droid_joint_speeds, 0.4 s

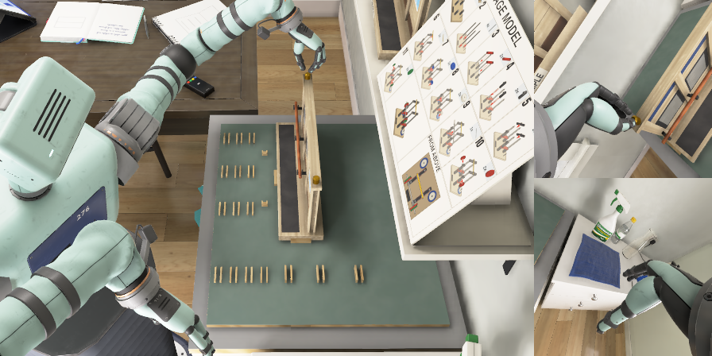R joints 135 60 -86 127 -122 97 -112, 430 -54 282, 0 0 -100, 100 0 0, 81, tips 13 -10 103, 18 89 104, 3 90 105. L joints -30 66 81 93 120 -112 25, 247 681 235, 0 0 -100, -96 -29 0, 8, tips 13 -27 104, 17 -46 105, 3 -49 105. Torso joints 168. Base. Camera 746 -316 1106, -34 56 -76, 85 53 0

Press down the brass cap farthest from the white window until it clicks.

[0.00, 0.00, 0.00, 0.00, 0.00, 0.00, 0.00, 0.00, 0.000, 0.000, 0.000, 0.000, 0.000, 0.000, 0.000, 0.000, 0.000, -0.04, 0.01, 0.04, 0.01, 0.04, -0.02, 0.02, 0.87, 0.000, 0.008, 0.001, 0.000, -0.014, 0.002, 0.000, -0.015, -0.001, 0.000, 0.000, 0.000, 0.000]
